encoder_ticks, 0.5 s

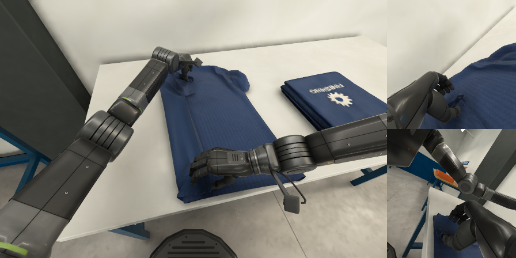R joints 125 45 -145 135 -115 -13 -159, 302 -30 39, -10 47 -88, 17 88 45, 38, tips 15 21 124, 21 74 126, 4 74 125, -13 74 122, -28 76 109. L joints 78 -1 -40 38 29 -44 17, 798 22 45, 29 -17 -94, -93 19 -32, 42, tips 15 -18 124, 21 -75 125, 4 -75 125, -12 -76 122, -28 -78 109. Torso joints 190. Base. Head 0 43. Camera 153 -1 465, 61 0 -79, 0 -100 0
3470,2556,393,3581,740,1899,239,38,15,21,124,21,74,126,4,74,125,-13,74,122,-28,76,109,2939,2035,1594,2477,2376,1550,2238,42,15,-18,124,21,-75,125,4,-75,125,-12,-76,122,-28,-78,109,190,0,0,2048,2047,2539

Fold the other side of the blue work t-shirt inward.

3575,2658,380,3564,187,1892,847,61,15,8,124,21,86,126,4,86,125,-13,86,122,-27,88,109,2924,2112,1601,2681,2378,1387,2278,42,15,-18,125,21,-76,125,4,-75,125,-12,-76,122,-28,-78,109,190,0,0,2048,2047,2539
